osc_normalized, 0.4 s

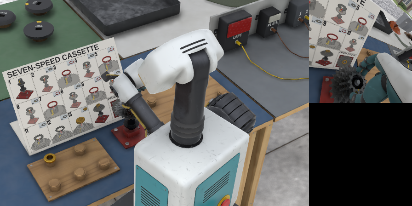R 507 -340 162, 3 0 -100, 76 -65 2, 48, tips 15 14 124, 25 77 126, 6 77 125, -10 42 60, -22 40 54. Base. Camera -472 590 1296, 52 -56 -65, -71 -70 3

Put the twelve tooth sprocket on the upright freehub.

[-0.008, -0.008, 0.006, 0.053, -0.088, -0.014, 0.30, 0.000, 0.000, 0.000, 0.000, 0.000, 0.000, 0.000, 0.000, 0.000, 0.000, 0.000, 0.000, 0.000, 0.000, 0.000, 0.000, 0.000, 0.000]
